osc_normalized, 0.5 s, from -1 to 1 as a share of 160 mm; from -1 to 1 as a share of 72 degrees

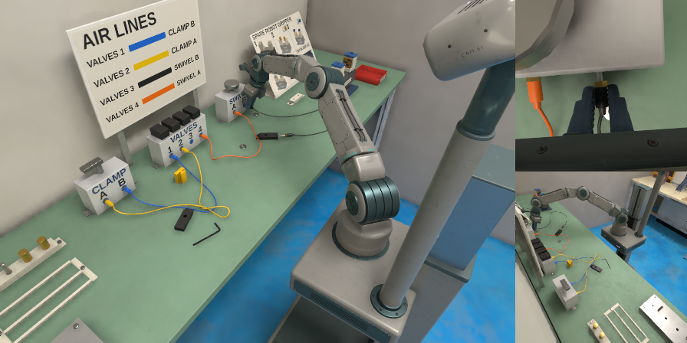R 718 -355 44, 32 -1 -95, -1 -100 0, 14. Base. Camera -54 691 810, 43 -61 -66, -82 -57 0

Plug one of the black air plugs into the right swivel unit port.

[0.088, 0.009, 0.000, 0.000, 0.000, 0.000, 1.00, -0.002, 0.000, -0.001]
